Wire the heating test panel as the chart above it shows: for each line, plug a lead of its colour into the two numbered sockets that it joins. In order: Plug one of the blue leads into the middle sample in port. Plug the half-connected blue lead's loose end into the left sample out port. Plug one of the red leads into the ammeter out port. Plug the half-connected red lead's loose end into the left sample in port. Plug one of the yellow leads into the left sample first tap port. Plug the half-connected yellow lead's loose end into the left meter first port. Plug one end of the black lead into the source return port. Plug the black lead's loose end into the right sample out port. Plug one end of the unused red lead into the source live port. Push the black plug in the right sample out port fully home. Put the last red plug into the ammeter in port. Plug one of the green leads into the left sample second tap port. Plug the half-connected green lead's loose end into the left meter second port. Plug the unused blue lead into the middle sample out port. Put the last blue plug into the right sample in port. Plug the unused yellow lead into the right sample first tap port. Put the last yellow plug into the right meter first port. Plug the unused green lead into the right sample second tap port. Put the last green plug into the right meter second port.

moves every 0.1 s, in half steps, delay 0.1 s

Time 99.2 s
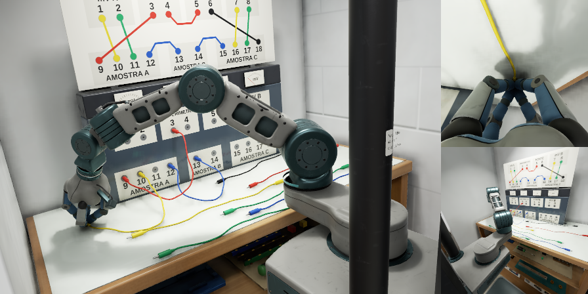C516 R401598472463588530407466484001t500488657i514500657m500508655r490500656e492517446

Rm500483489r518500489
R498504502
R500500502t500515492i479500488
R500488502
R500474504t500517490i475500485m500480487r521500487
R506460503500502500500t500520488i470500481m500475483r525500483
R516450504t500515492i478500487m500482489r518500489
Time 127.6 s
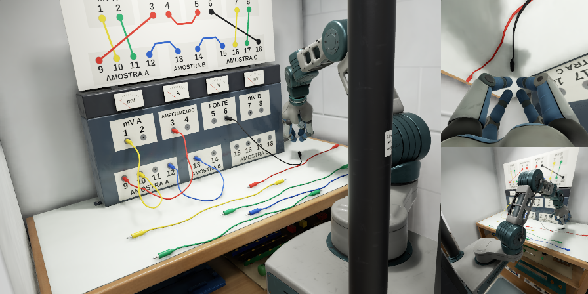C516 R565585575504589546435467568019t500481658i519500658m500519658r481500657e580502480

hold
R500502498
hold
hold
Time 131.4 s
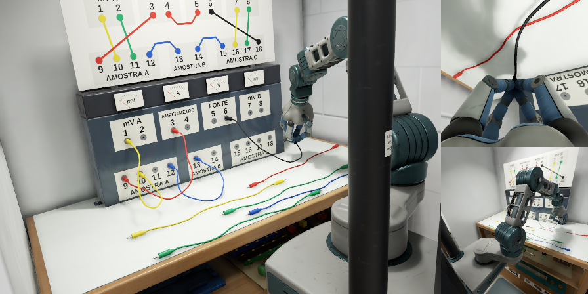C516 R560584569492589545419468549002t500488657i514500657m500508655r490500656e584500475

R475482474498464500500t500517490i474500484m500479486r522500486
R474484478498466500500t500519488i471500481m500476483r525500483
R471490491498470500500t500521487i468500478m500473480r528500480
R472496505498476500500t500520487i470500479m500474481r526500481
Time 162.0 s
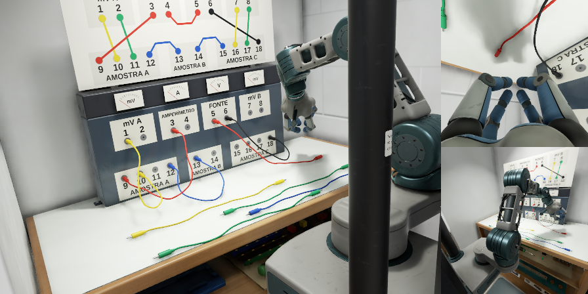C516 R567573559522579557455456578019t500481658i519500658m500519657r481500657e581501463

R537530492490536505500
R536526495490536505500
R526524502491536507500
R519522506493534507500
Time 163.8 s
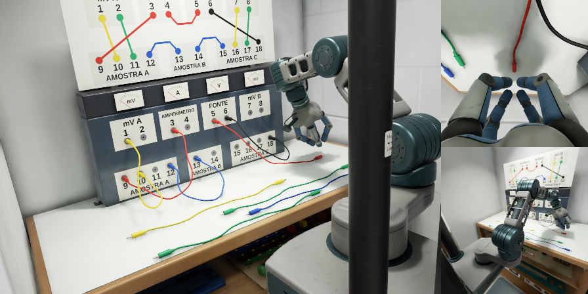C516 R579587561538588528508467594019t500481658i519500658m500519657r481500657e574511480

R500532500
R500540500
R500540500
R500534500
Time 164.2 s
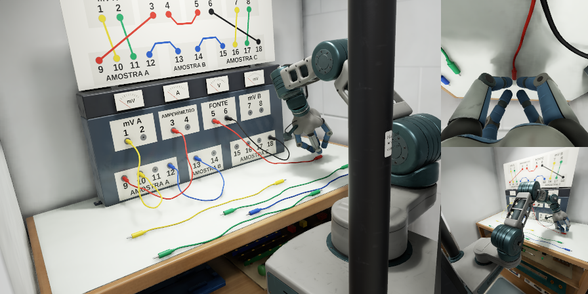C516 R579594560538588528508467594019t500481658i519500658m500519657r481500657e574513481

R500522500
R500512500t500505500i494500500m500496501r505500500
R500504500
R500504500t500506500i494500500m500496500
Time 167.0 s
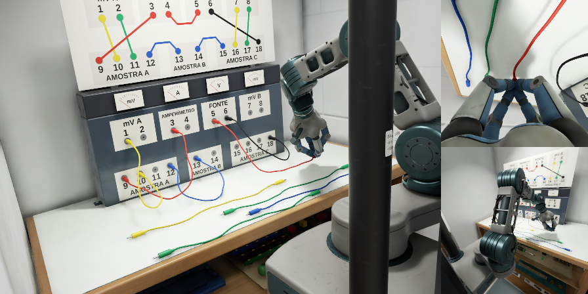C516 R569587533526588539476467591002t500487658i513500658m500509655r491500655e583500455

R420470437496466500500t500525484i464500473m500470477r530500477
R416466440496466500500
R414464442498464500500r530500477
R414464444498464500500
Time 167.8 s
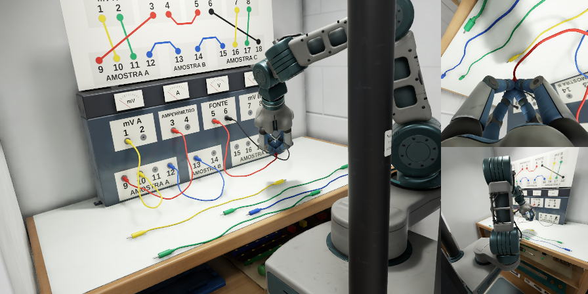C516 R534572508503589545434468568002t500488658i513500658m500508655r491500655e586492442

R415444494498468500500t500520488i470500480m500477484r524500484
R412442506498466500500i469500479m500476483r524500483
R409442513500466500500t500523486i466500476m500473480r527500480
R407448519500468500500t500518489i473500482m500479486r521500486
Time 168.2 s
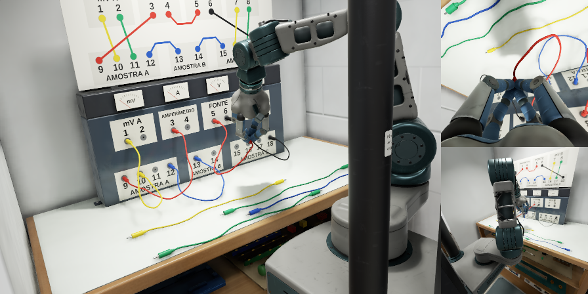C516 R515560507492590544419469550002t500487658i513500658m500508655r491500655e581492446

R406458523500468500500
R406470529500468500500t500521487i469500479m500476483r525500483
R407480535500470500500t500523486i466500476m500473480r528500480
R416494542500474502500t500525484i464500473m500470477r530500477
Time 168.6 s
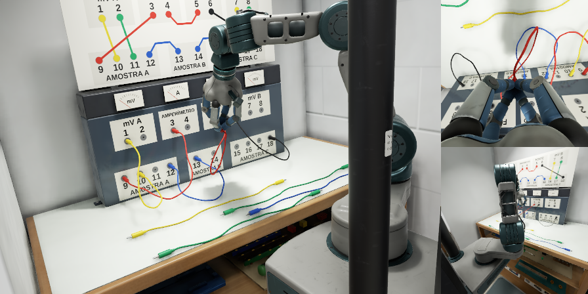C516 R495552512483590540409470529002t500487658i513500658m500508655r491500655e568494453

R428504545502480502500
R448508541502488502500
R463510536500492502500r530500477
R479510528
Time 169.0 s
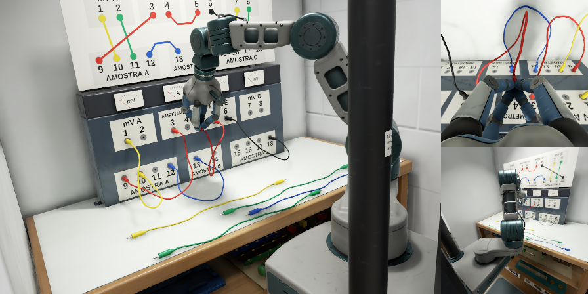C516 R480552520478590537406470517002t500488658i513500658m500508655r491500655e556497460

R490506519
R495502509t500523486i466500476m500473480r527500480
Rt500517490i474500483m500480487r520500487
R500500498t500512494i481500490m500488493r513500493
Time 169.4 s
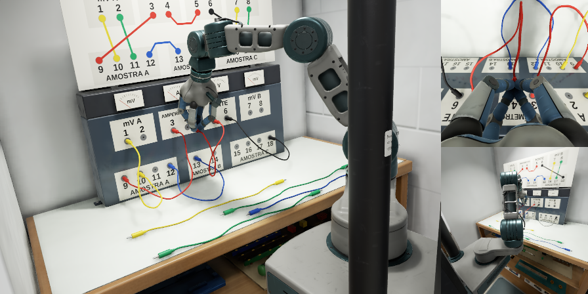C516 R478554524477590537406469517002t500488658i513500658m500508655r491500655e553499463

Ri481500489
hold
Rm500487492r514500492
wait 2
R497500506
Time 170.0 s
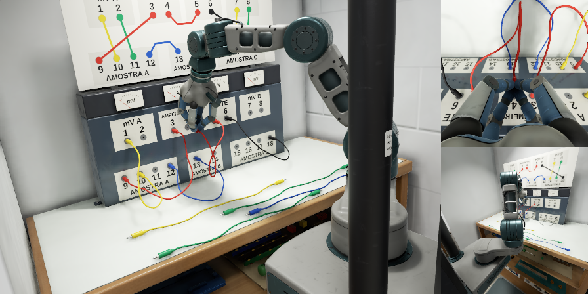C516 R478554524477590537406469517003t500487658i513500658m500509656r490500656e553499463

R493500513
R490500521
R486498525
R486498523502498500500
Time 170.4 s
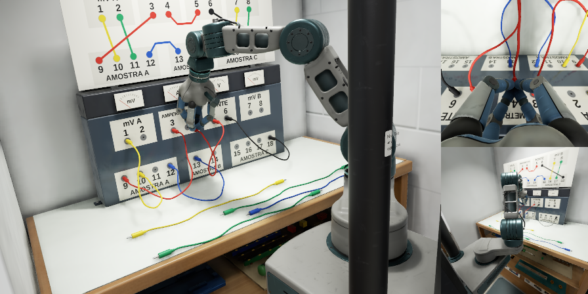C516 R476554527477590537406469517003t500487658i513500658m500509656r490500656e551499465

R488500521
R491500515
R493498513
R495500509
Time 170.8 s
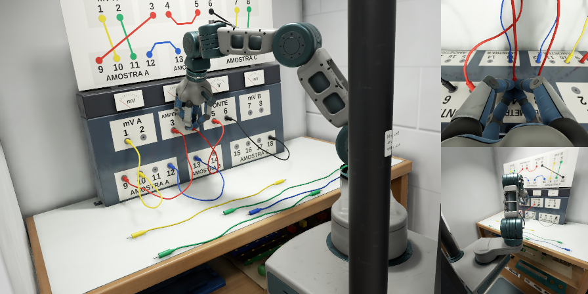C516 R474553531477590537406469516003t500487658i513500658m500509656r490500656e547501467

Rt500515491i477500486m500483489r517500489
R499500506t500517490i474500484m500480487r521500487
Rt500520488i471500481m500477484r524500484
Rt500522486i468500477m500474481r527500481
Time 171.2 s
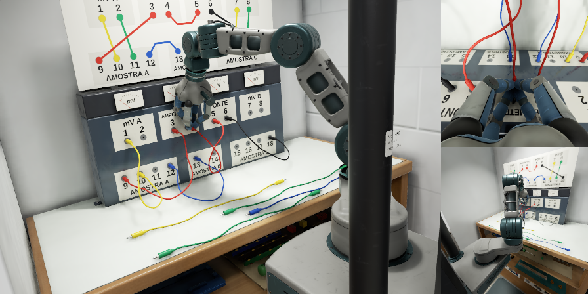C516 R473553531477590537406469515002t500488658i513500658m500509656r491500656e546501468

Rt500524485i465500474m500471478r529500478
Rt500525484i463500473m500470477r530500477
R498500504504502504500
R499500506509502507500
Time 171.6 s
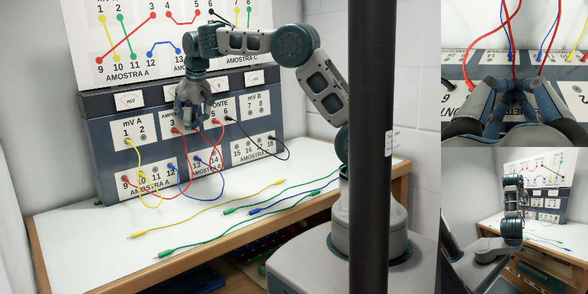C516 R473553532477590537406469516002t500488658i513500658m500508655r491500656e546501468

R497500506513500509500
R495500511515500509500
R491498515513500507500
R490498519
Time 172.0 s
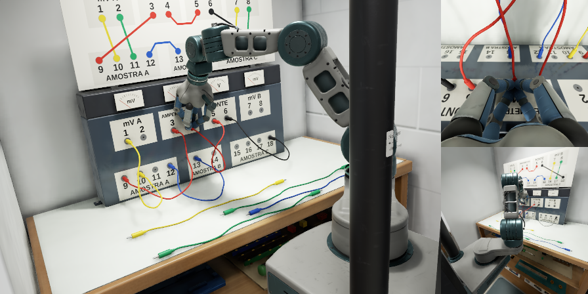C516 R473553532472585544408463513002t500488658i513500658m500508655r491500656e550500466

R488498521
R490498519
R490500521
hold
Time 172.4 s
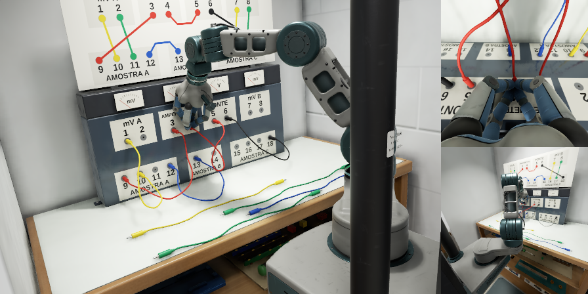C516 R472553533472585545408463513002t500487658i513500658m500508655r491500656e549501466

R494500517
R497500508
R500500504
R502500500
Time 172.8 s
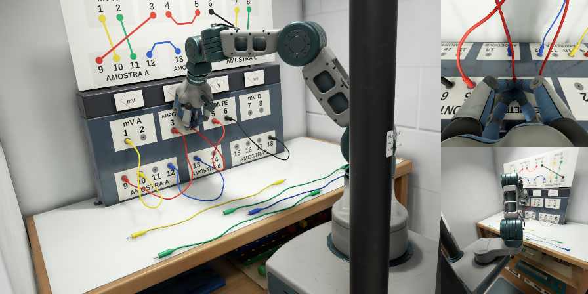C516 R472553533472585545408463513002t500488658i513500658m500508655r491500656e549500466

R502500500
R502500500
hold
hold
Rt500522486i467500476m500474481r527500480
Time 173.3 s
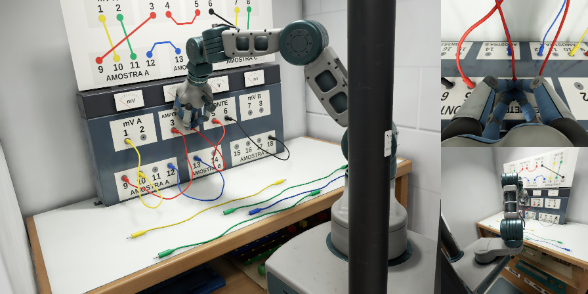C516 R472553533471584546408462512002t500488658i513500658m500508655r491500656e551500465

Rt500515490i476500484m500483488r518500487
Rt500502496i494500494m500499497r502500497
Rt500494500i505500499m500510502r491500502
Rt500493500i506500499r491500502
Rt500493502i507500501
Rt500496501i506500501m500507502r493500502
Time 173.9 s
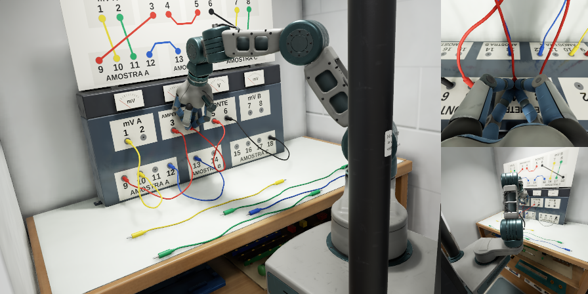C516 R473553533471584546408462513011t500483657i516500656m500513655r487500656e551500465

Rt500500501i504500501m500507502r493500502
Rt500501500i500500501m500507503r493500503
Ri498500500m500507503r492500503
Rm500508503r492500503
R496498502
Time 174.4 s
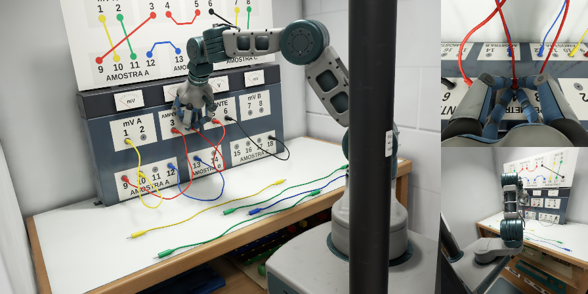C516 R473553532471584546408462513017t500481658i520500658m500516656r484500656e551500465

R498494500m500508504r491500504
R502490496500498502500m500508504
R505486489500494502500m500508503r492500503
R512484481500490500500m500506502
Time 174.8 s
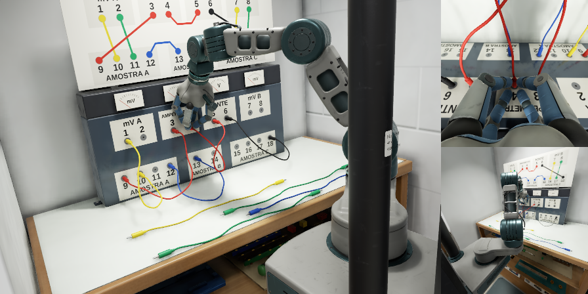C516 R473552531471584546408461512022t500481658i519500658m500521659r479500658e552499464

R517484466500482498500m500500499r498500501
R522486454500476500500m500495498r504500499
R527490449498470500500r505500498
R529496447496464498500m500496499r505500498
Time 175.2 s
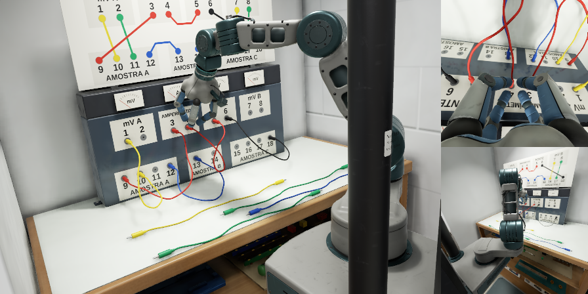C516 R477549524465584542408462499023t500481658i519500657m500522658r477500659e560496461

R529500445498462498500
R529500441498462498500
R529500441498460498500
R527504445496460496500
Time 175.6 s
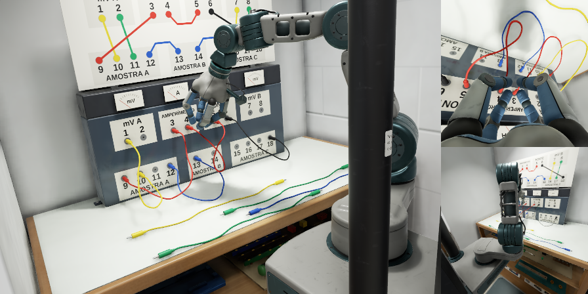C516 R483549511456585530411463474020t500481658i519500657m500519658r480500658e573493455

R523512448496460496500
R521520450498460498500
R520528454498462498500
R518536458498462498500
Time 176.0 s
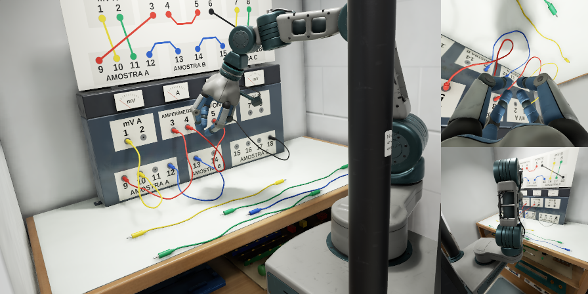C516 R488552500451586516421464450020t500481658i519500657m500519658r481500658e581492452

R514544460498460498500
R512548461498460498500
R512548461498462498500e497512506
R513548463500462498500
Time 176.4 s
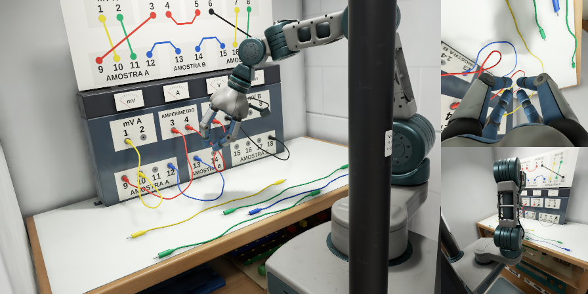C516 R491561491450587501438465430020t500481658i519500657m500519658r481500658e582492452

R514548460500462498500
R512548461500460498500
R512548461500462498500
R512548461500462498500
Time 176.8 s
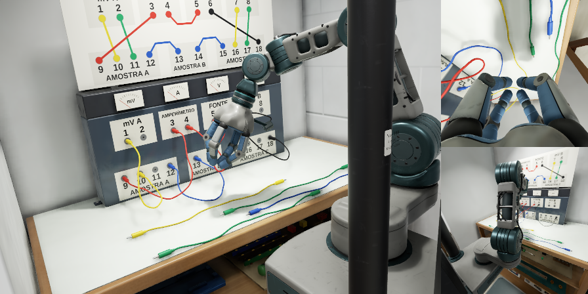C516 R494572482453587487460466415020t500481658i519500657m500519658r481500658e581494454

R513548463500466498500
R511546467500472498500
R511538469500478498500
R508532475500484498500
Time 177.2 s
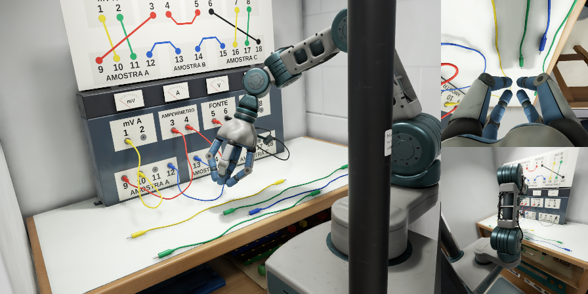C516 R497582474458588477481466408020t500481658i519500657m500519658r481500658e579496456

R507524485500490498500
R503514492
R502506496
hold
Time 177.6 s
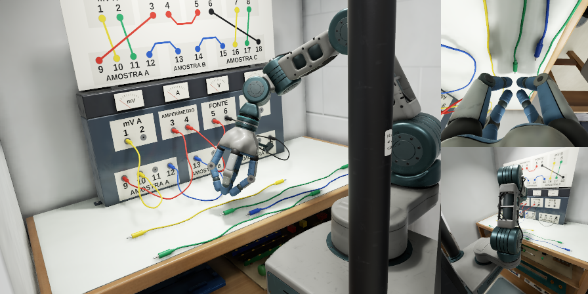C516 R498586471461588474486467407020t500481658i519500657m500519658r481500658e577497456

R500500500
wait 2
R500508500
R500520500502500500500
R500534498
R500542496
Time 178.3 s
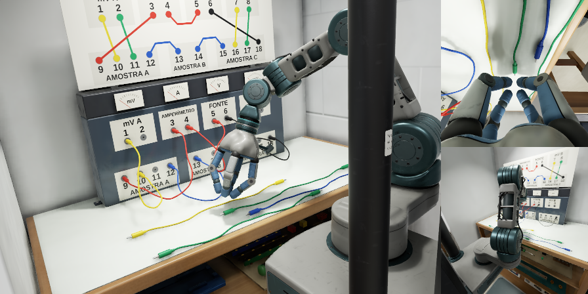C516 R498588471461588475486467407020t500481658i519500657m500519658r481500658e577497456

R500540498500502500500
R500534500
R500522500
R500512500t500506500i495500500m500494500r505500500
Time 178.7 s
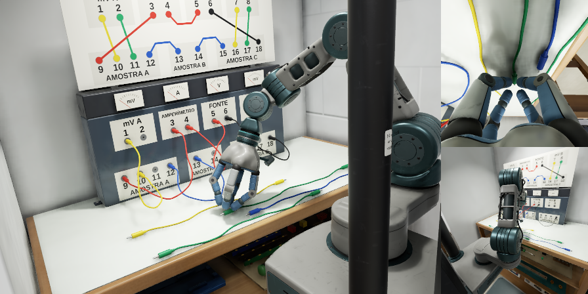C516 R498596470460588475486467407020t500481658i519500657m500519658r481500658e574499458

R500504500
R500504500t500506500i495500500m500494500r505500500
R500504500t500503499m500498499
R500506498t500511494i484500492m500486492r514500492
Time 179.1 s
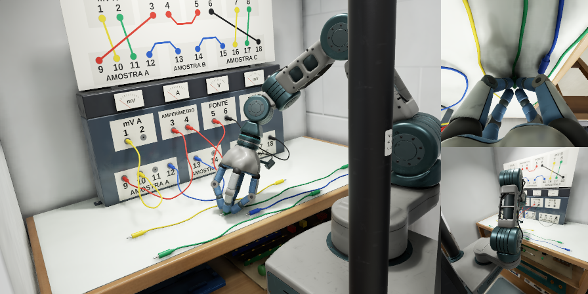C516 R498598470460588475485467407011t500485658i517500658m500514658r485500658e573499459

R500508498t500520489i472500483m500474484r526500484
R498508498t500522486i468500478m500471480r529500480
R498508498t500521487i468500478r527500481
R498508498
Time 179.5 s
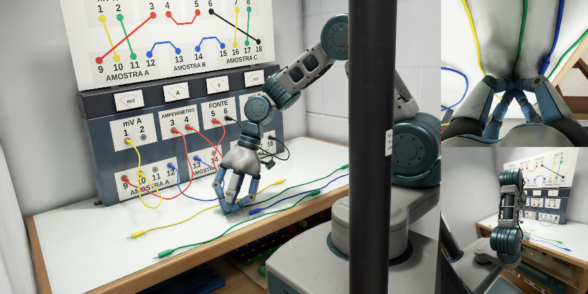C516 R498598470460588475485467407001t500488657i513500657m500508655r490500655e573499459

Rm500474481
Rr527500481
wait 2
R498504498
R498498498
R498486498500500500500
R498474498t500522486i468500477m500472479r528500479
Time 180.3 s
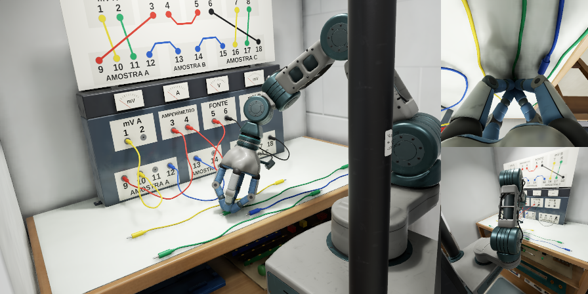C516 R498598470461589475485467407001t500488657i513500657m500508655r491500655e573499459

R494464499500504500500t500523485i466500476m500471478r530500478
R490460501500510500500i466500475
R482460500500516500500
R474462496500522500500r530500477
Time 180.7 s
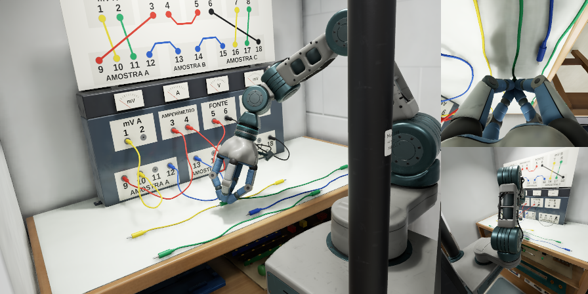C516 R496590470459589478481468407001t500488657i513500657m500508655r491500655e575497456

R463470495500528500500e500498480
R458476498500534500500
R455478496500536500500
R453480496500536500500
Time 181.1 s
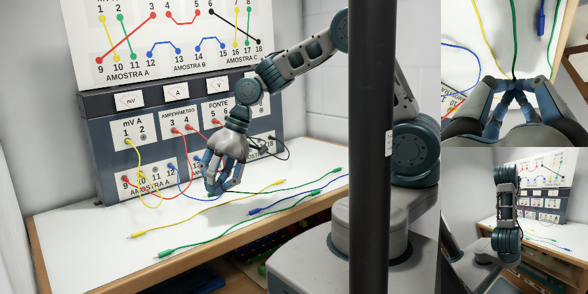C516 R489584470456589487461468414001t500488657i513500657m500508655r491500655e576496452

R451482497502538498500
R454480498502538498500
R456482502500536500500
R459486508500536500500
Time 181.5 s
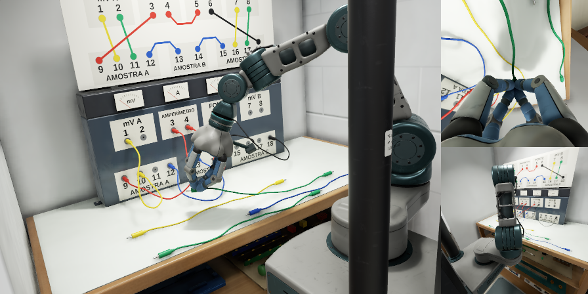C516 R478580470455589499438468428001t500488657i513500657m500508655r491500655e572495450

R463490517500538500500
R466494525502538500500
R469496533502536500500
R472498539500536500500
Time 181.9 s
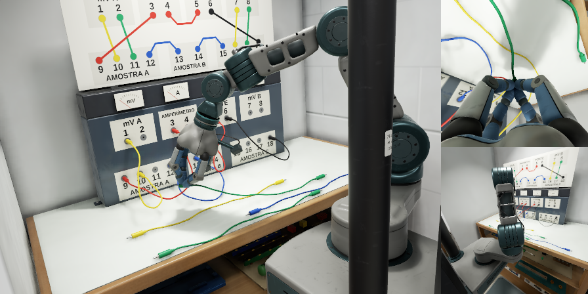C516 R471578474457589512421469448001t500488657i513500657m500508655r491500655e566496450

R474500541500538500500
R474500541502538500500
R472500541502536500500e456522504
R472500543500536500500
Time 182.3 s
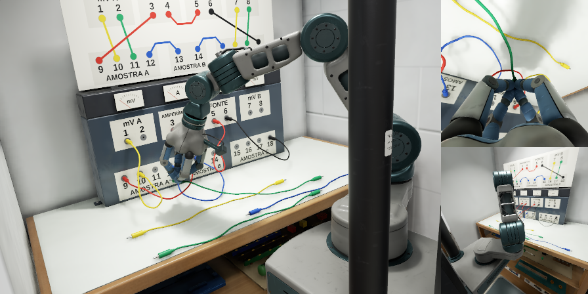C516 R465578483462590523409469471001t500488657i513500657m500508655r491500655e558498452

R474500543500538500500
R472500543500536500500
R470502541502534500500
R472502543502532500500
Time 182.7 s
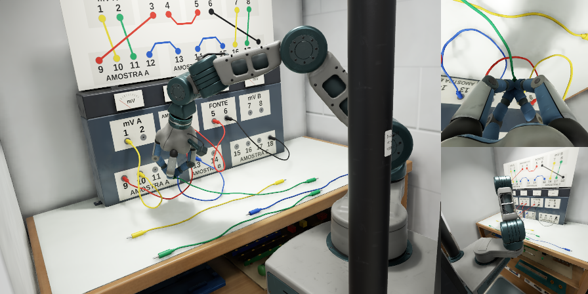C516 R459578493470590531405469497001t500488657i513500657m500508655r491500655e547503454

R472506543500528500500
R472510545500522500500
R476510540502514500500
R481510532502506500500
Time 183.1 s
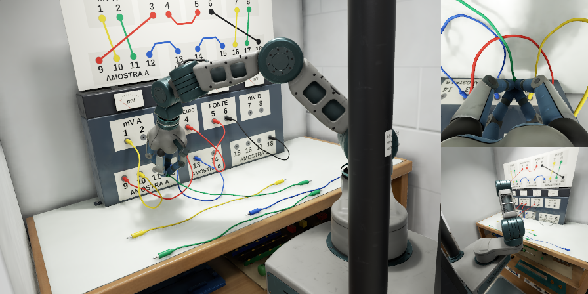C516 R453580502477590536406470515001t500488657i513500657m500508655r491500655e536508458

R486506523
R489506515
R495502509
R498500502
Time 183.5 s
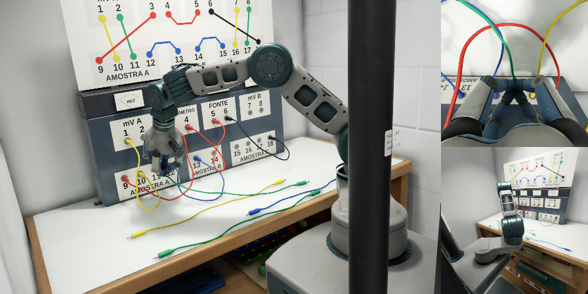C516 R450581506477590537406470516001t500488657i513500657m500508655r491500655e531510460

hold
hold
hold
hold
R499500506500502500500
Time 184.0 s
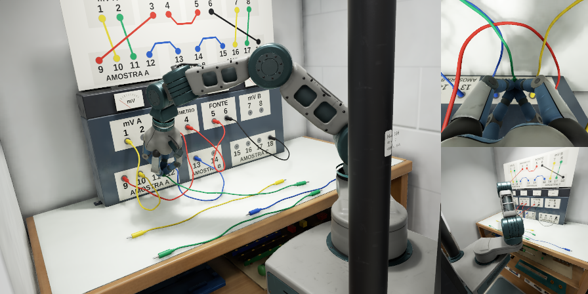C516 R450581507477590537406469516001t500488657i513500657m500508655r491500655e531510460

R495500513
R490502519500502500500
R486502523500502500500
R486500523
